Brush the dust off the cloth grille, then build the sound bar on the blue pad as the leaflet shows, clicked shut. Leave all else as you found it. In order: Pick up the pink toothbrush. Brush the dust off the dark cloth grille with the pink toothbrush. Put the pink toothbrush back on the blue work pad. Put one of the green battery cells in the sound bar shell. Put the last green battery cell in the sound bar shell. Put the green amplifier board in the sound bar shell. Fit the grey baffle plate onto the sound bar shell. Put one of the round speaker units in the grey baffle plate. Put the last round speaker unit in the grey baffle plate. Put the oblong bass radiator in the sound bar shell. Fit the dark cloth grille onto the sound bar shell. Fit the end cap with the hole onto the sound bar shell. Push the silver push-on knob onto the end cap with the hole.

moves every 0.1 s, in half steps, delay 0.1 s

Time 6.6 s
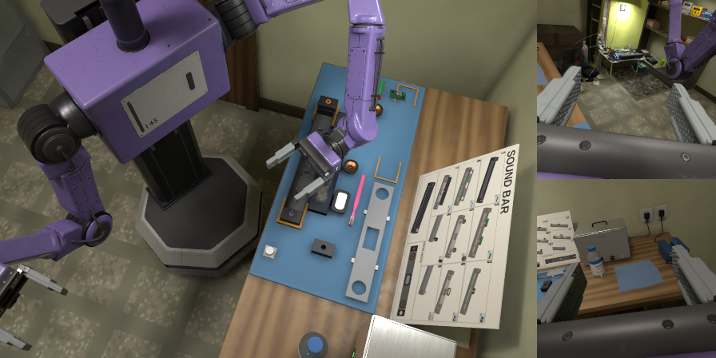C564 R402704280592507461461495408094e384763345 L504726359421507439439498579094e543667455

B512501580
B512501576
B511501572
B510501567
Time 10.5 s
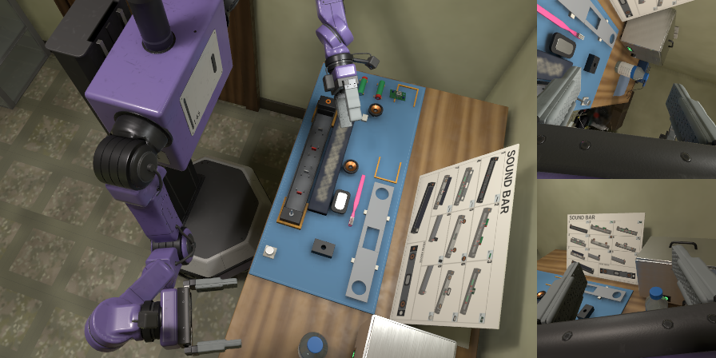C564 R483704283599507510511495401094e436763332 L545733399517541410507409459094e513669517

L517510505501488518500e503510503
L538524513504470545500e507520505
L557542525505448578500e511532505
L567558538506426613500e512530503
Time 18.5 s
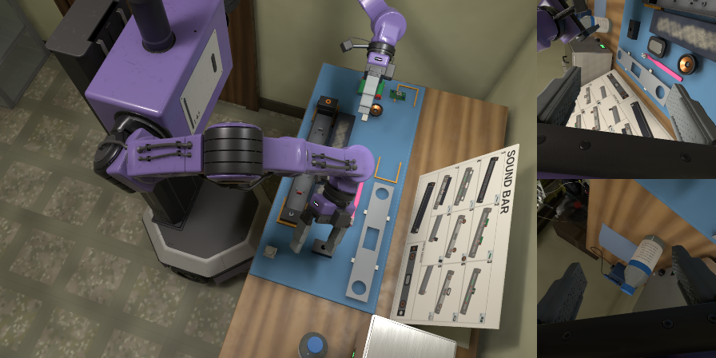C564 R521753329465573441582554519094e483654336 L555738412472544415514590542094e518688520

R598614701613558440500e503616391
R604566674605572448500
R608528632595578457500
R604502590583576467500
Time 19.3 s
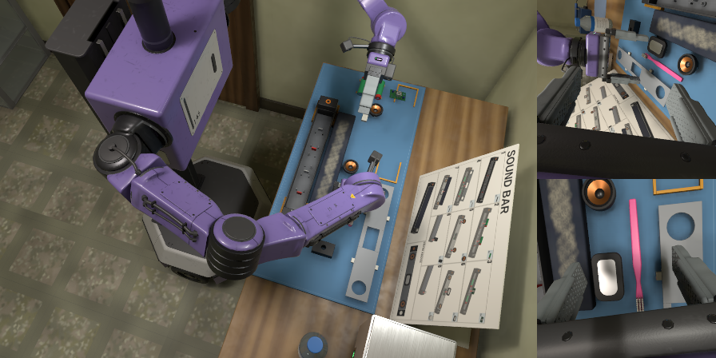C564 R552772371511590542597500474094e481687308 L555738412472544415514590542094e518688520

R511496500508508497500
hold
hold
R496498490500500500460
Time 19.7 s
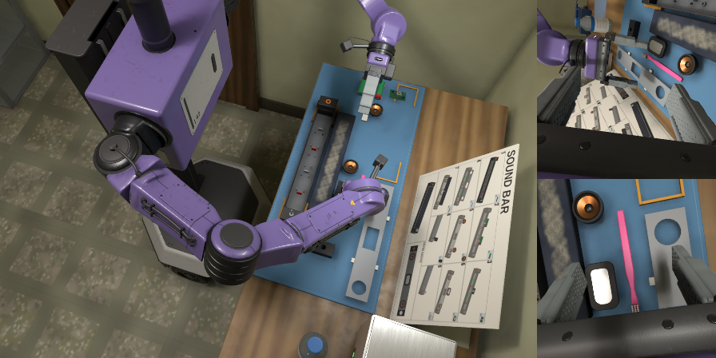C564 R555771371515588546595500469094e480689306 L555738412472544415514590542094e518688520

R492498477500500500460
R485498457500500500460
R479498444500500500476
R479500446
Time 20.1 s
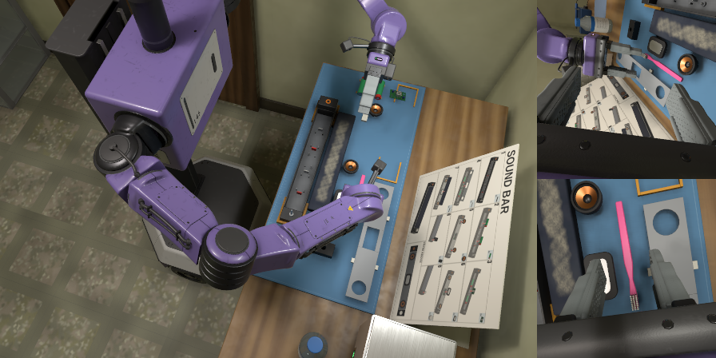C564 R553771366515587546595500468035e478689304 L555738412472544415514590542094e518688520

R483500456
R490502477
hold
hold
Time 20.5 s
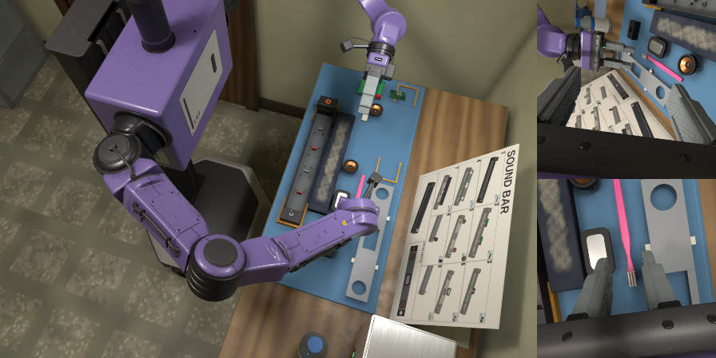C564 R550771360515587546595500468034e473689300 L555738412472544415514590542094e518688520

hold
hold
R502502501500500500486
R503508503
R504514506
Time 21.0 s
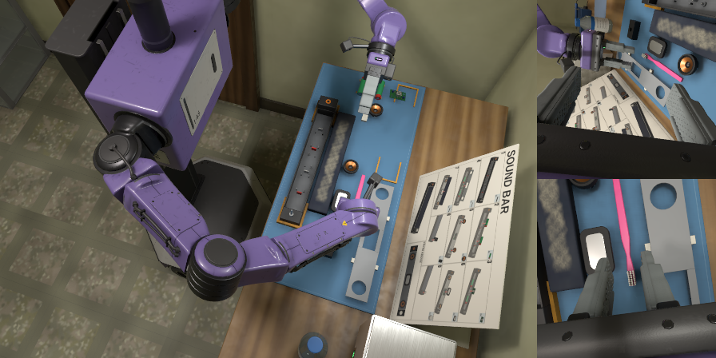C564 R551771360515588546595500468020e473689300 L555738412472544415514590542094e518688520

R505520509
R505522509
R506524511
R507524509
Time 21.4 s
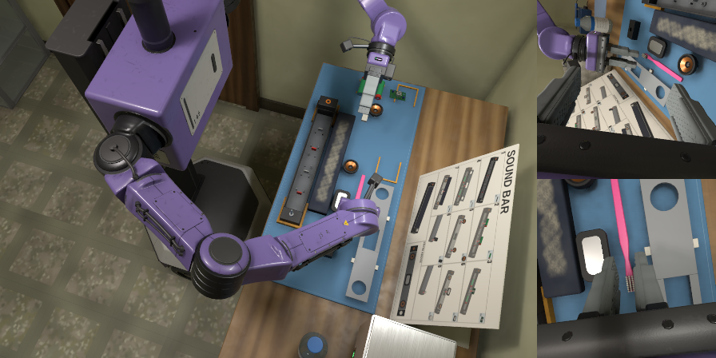C564 R551775361515588546595500469020e475691301 L555738412472544415514590542094e518688520

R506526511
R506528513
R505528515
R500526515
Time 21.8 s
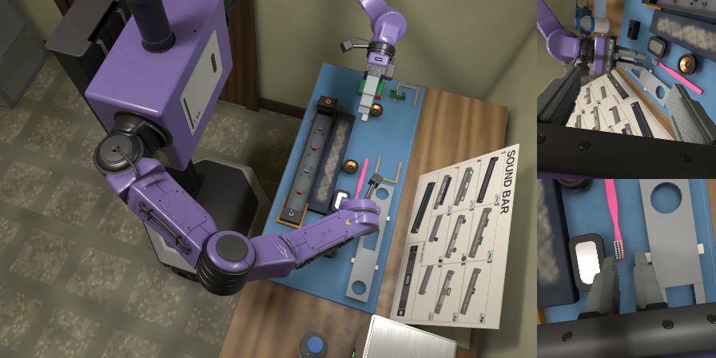C564 R553779363515588546595500469020e477694303 L555738412472544415514590542094e518688520

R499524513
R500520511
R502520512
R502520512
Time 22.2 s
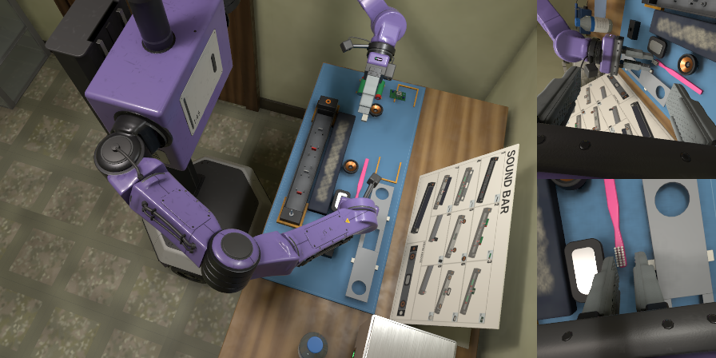C564 R553783365515587546595500468020e479696305 L555738412472544415514590542094e518688520

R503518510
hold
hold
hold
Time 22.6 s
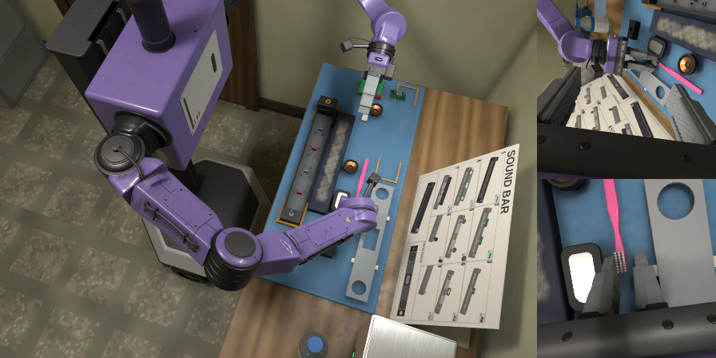C564 R553785366515588546595500468020e480698306 L555738412472544415514590542094e518688520

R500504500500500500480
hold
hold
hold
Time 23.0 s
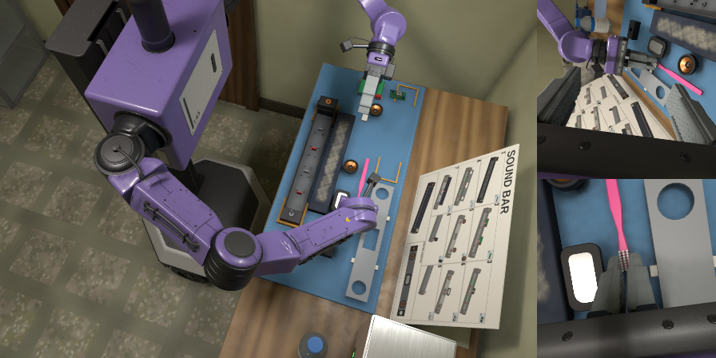C564 R553785366515587546595500468009e480698306 L555738412472544415514590542094e518688520

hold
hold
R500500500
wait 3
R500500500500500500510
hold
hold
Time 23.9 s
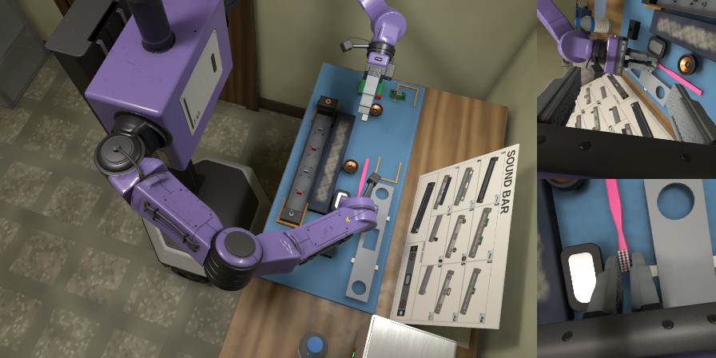C564 R553785366515588546595500468019e480698306 L555738412472544415514590542094e518688520

hold
R501500503
R501498507
R506496517
R512496535
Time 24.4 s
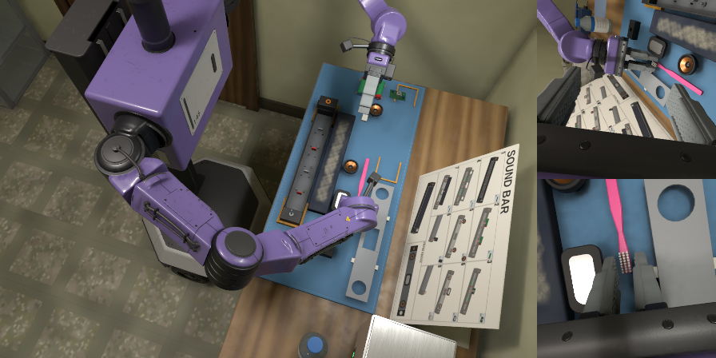C564 R553785367515588546595500468019e480698306 L555738412472544415514590542094e518688520

R517496550
R517498559
R516500556
R514502540
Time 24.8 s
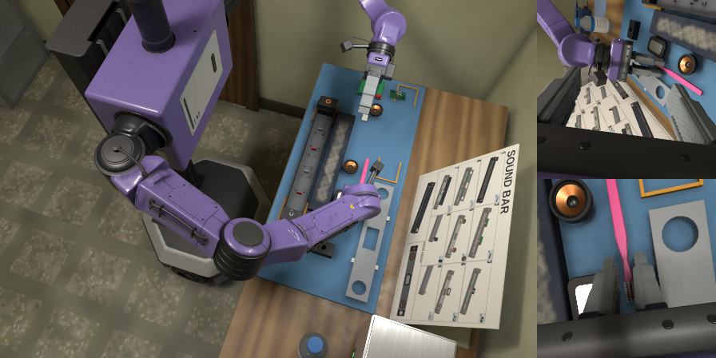C564 R556785375515588546595500469019e483698310 L555738412472544415514590542094e518688520

R507504525
hold
hold
hold
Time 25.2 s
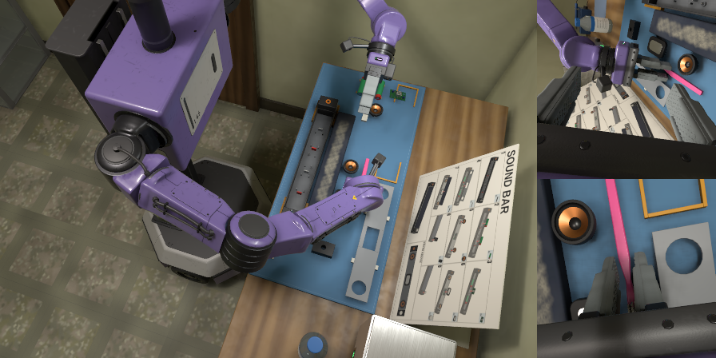C564 R558785380515588546595500468019e486699314 L555738412472544415514590542094e518688520

R500500500500500500481
hold
R500500500
hold
hold
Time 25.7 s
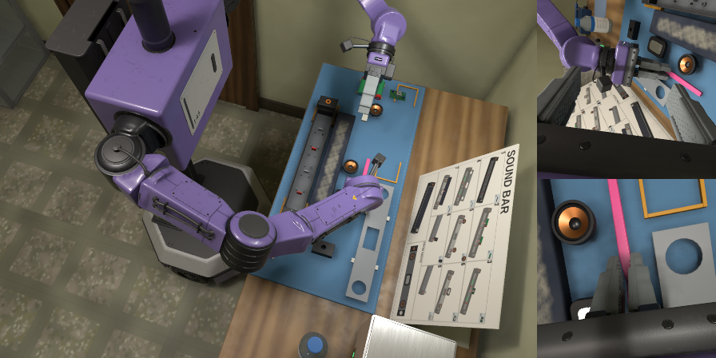C564 R558785380515588546595500468011e486699314 L555738412472544415514590542094e518688520

hold
R500488500 L490500492497500501460
R496474498 L480502481495500502460
R485450494503500497500 L459506462492500503460
R467430486508498497500 L443508444490500504476
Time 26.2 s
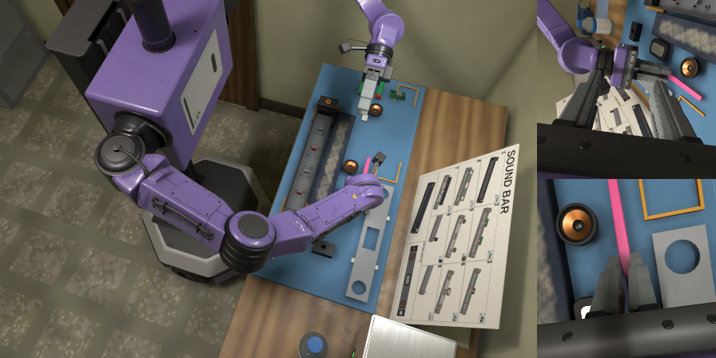C564 R557783380515588546595500468011e486698314 L553739411472542414513591540039e518689520

R443416477515498495500 L428514432488500504500
R418412467519498495500 L423518428486500503500
R402416460524500495500 L423524430486500503500
R394418459526500493500 L429526435488500504500
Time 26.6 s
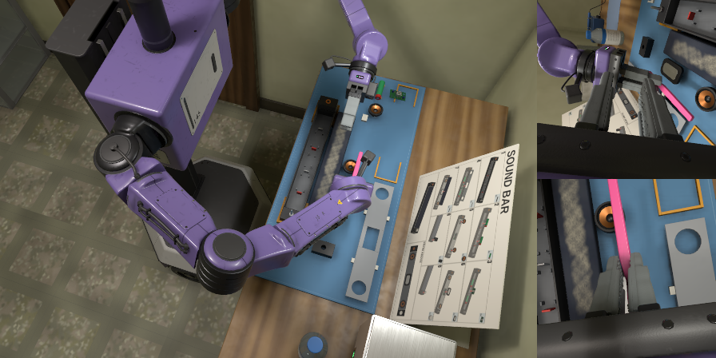C564 R547769375518583553595499469011e477691303 L541741399471535411511594533030e520691518

R392424458526500493500 L443524449490500504500e514536482
R395432460526498493500 L461518463492500503500e510536487
R416448468521498496500e390506451 L480510481e504526495
R440466478516498498500 L490504492e501514498
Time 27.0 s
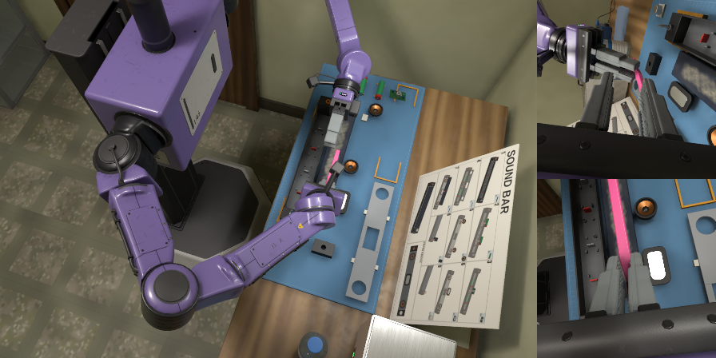C564 R529756368523573565595499468011e454690288 L532745391470530409509596528030e523697514

R468482489509498499500
R484494496
hold
hold
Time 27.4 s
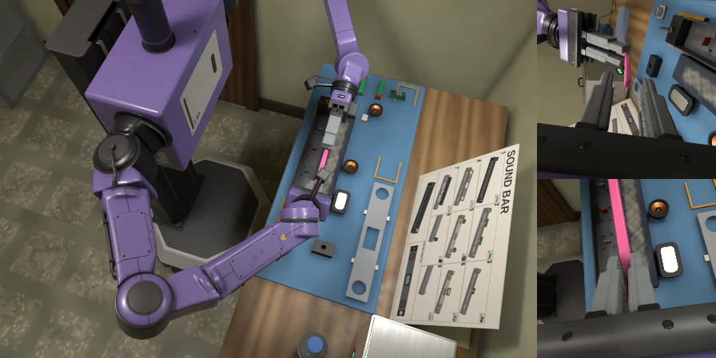C564 R523753366522569569595500469011e444691284 L531745390470529409509596528030e523699514

hold
L498502495
L495506485
L489512469
L484516455500498500500
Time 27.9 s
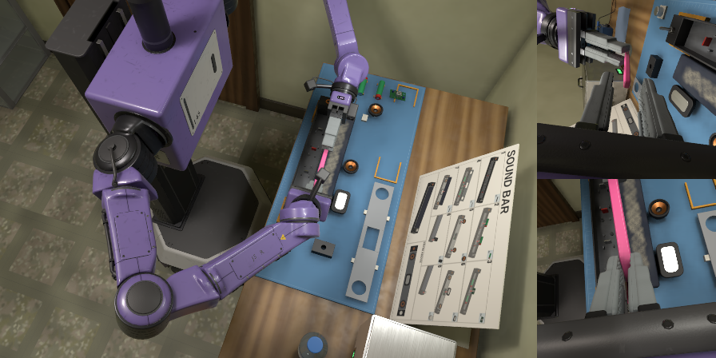C564 R523752366522569569595500469011e444691284 L531746389470529409509596528030e523699513

L481518445e521526465
L480518442e521530459
L481518445
L485516451
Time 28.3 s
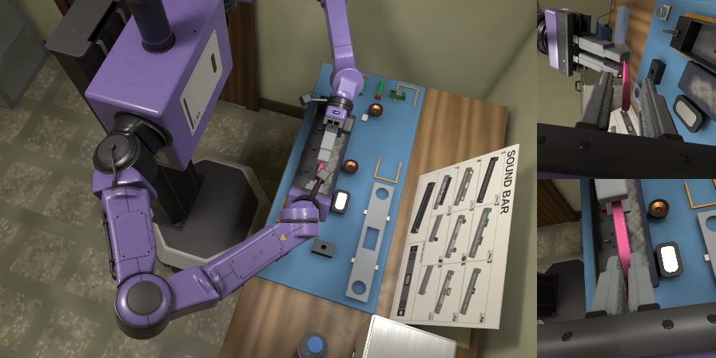C564 R523752366522569569595500469011e444690284 L527749379470529409509596528030e527702507

L488512465
L494506478
L496502490
hold
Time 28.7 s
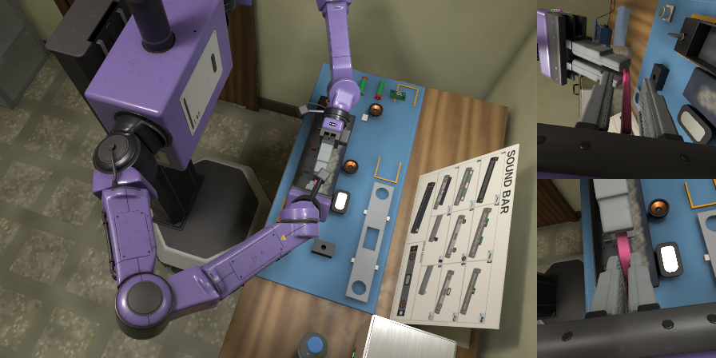C564 R523753366522569569595500469011e444690284 L526751373470529409509596528030e529705501

hold
L500500500500500500470
hold
hold
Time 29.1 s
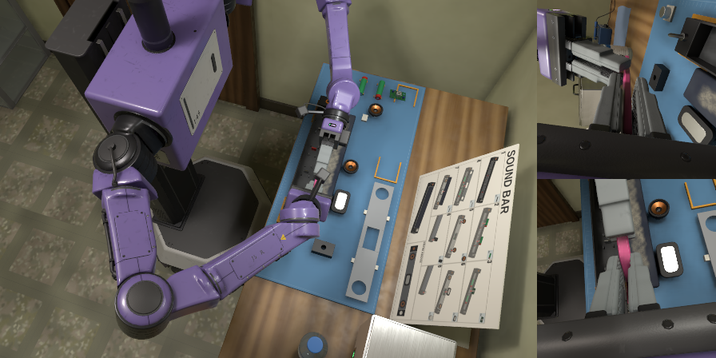C564 R523753366522569569595500469011e444690284 L525751373470529409509596528006e529705501

hold
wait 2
R500500500501500498519
hold
hold
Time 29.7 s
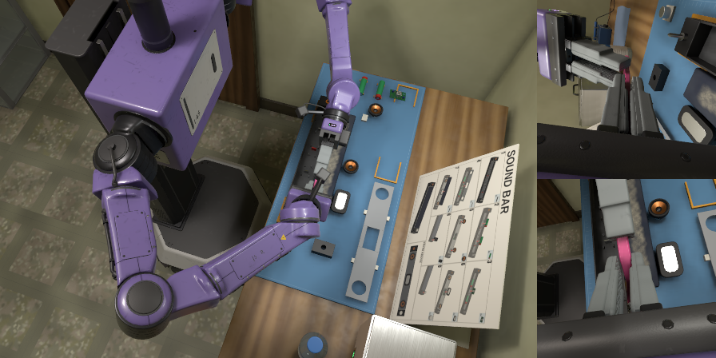C564 R523753366522569569595500469029e444690284 L525751373470529409509596528006e530705501

hold
R498496495
R496488488
R492472473
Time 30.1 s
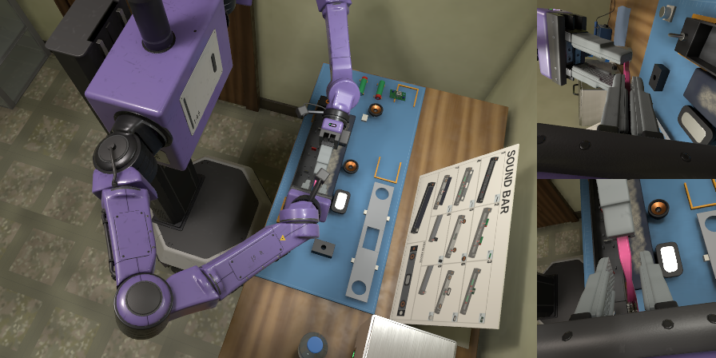C564 R523752366523569569595500469030e444690284 L526751373470529409509596528006e529705501

R485454457
R483448450 L500500500499502493500
R483454456 L501502503497506480500
R489468469499500502500 L503504503494514457500
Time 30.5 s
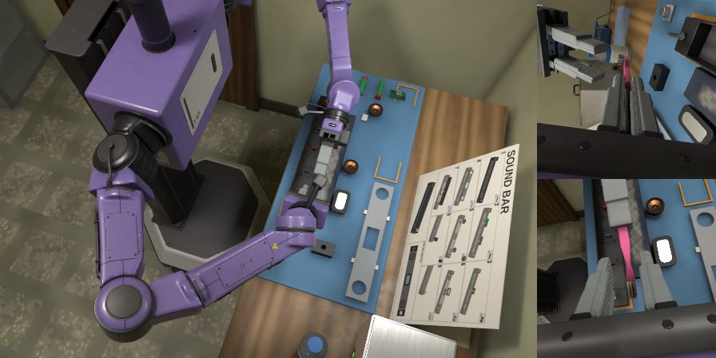C564 R521745359523569569595499469030e437690282 L525751373470529409511596527006e529705501

L506508507487524430500
L508510507484534407500
R500498500500500500500 L509512510483542394500
L509512510482546389500
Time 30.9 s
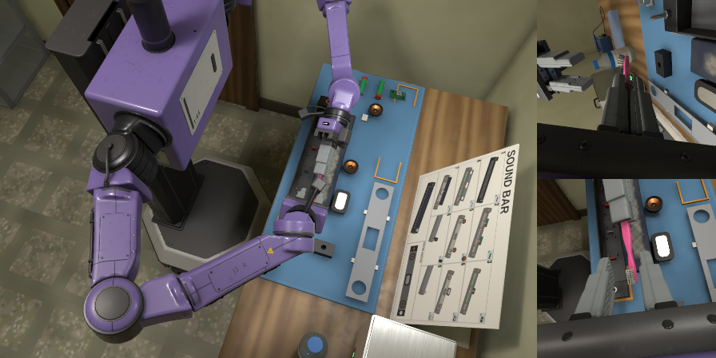C564 R520742356523569568595500469030e433689282 L527752374471535411553583515006e529705501

L509512510482548389500
L509512510480552388500
L511512509482554391500
L511512509482556391500
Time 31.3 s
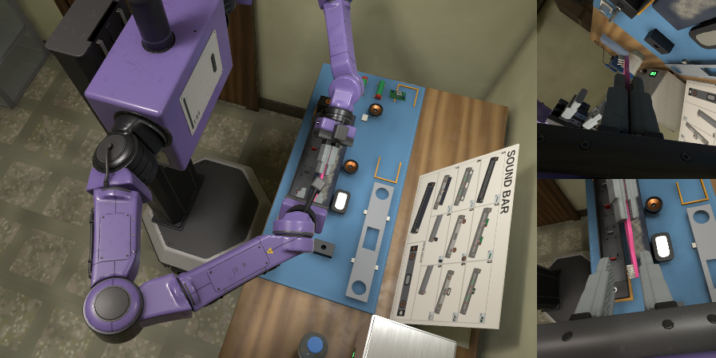C564 R520742356523569568595500469030e433689282 L528755376472544415594532485006e530704501

L511514509483558394500
L509514510483562394500
L509514510484566396500
L511514511483568398500
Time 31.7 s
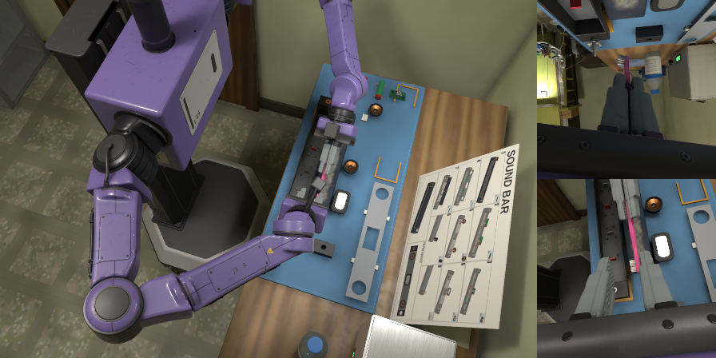C564 R520742356523569568595500469030e433689282 L530757377473553419582469452006e530704501

L511514511485570399500
L511514511484570401500
L511512511486572406500
L509512510489564420500
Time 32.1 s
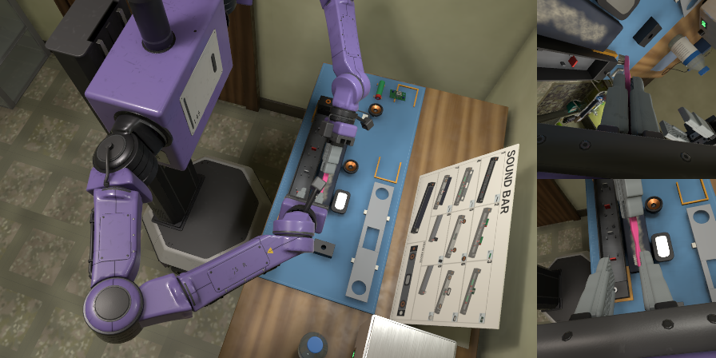C564 R520742356523569568595500469030e433689282 L532759379475561425525429434006e530703500

L506510507492548441500
L503506503493530463500
L501502503497516481500
hold
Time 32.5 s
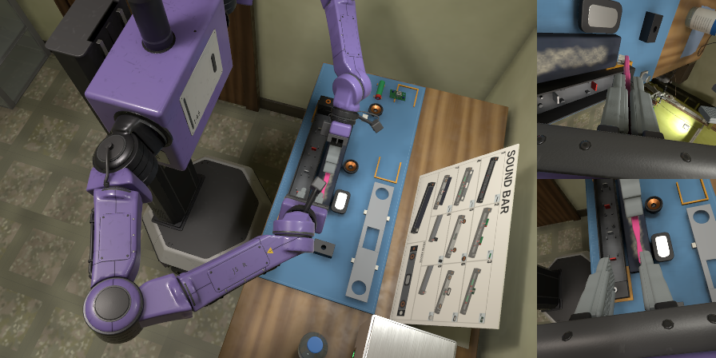C564 R520742356523569568595500469030e433689282 L533761380476566428482425437006e530703499

L500500500
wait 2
L498506499
L496512498
L498522504
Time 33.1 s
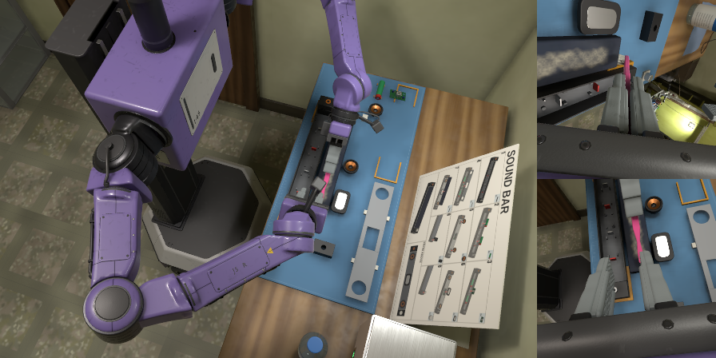C564 R520742356523569568595500469030e433689282 L533761380476566429479425437006e531703499

L501526513
L510520534
L516512552
L518508557
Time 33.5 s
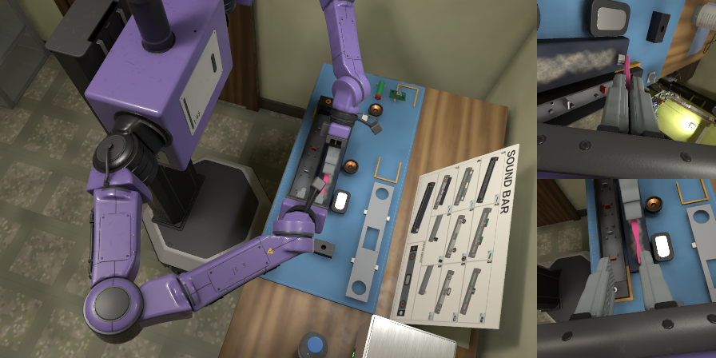C564 R520742356523569568595500469030e433689282 L533765382476566428479425438006e530704500

L515506549
L511504531
hold
hold
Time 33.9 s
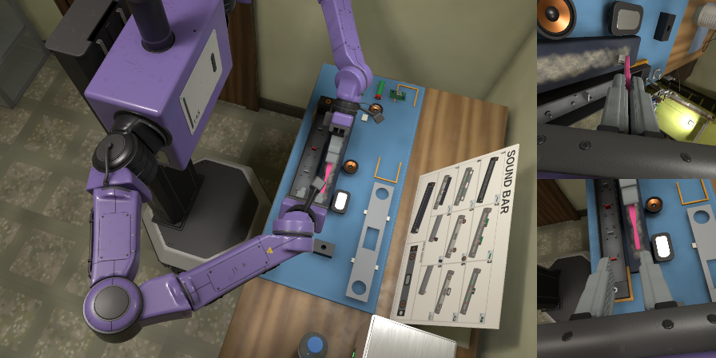C564 R520742356523569568595500468030e433689282 L535765390476564427480423439006e526705507

hold
hold
L508504523
L516504545
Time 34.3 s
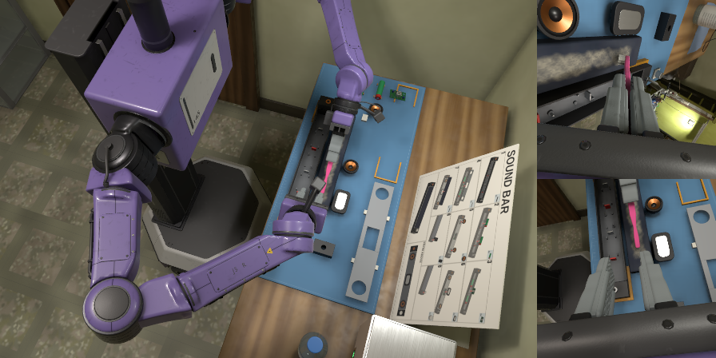C564 R520742356523569568595500468030e433689282 L536765391476564427480423439006e526705507

L529504583
L539504613
L543504634
L546506642
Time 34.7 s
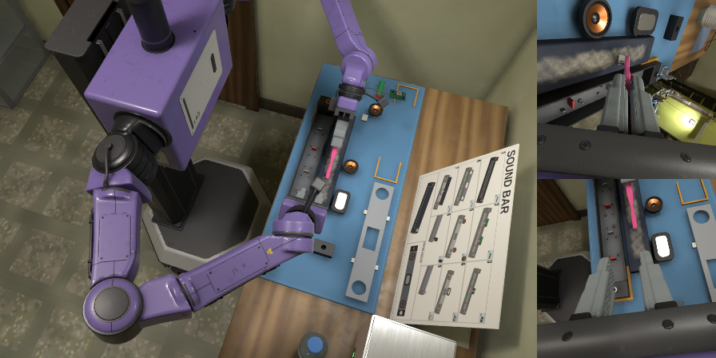C564 R520742356523569569595500469030e433689282 L540765404476564427480423439006e521704515

L547506644
L549506645
L548506647
L547504644
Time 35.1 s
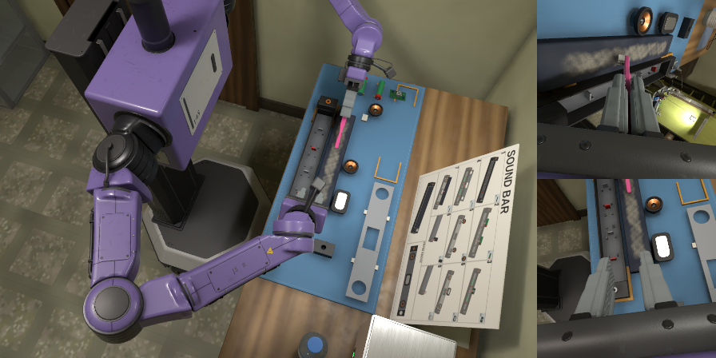C564 R520742356523569569595500469030e433689282 L548765428476564427480424439007e510702527

L541496627
L532486597
L508478518
L479472433
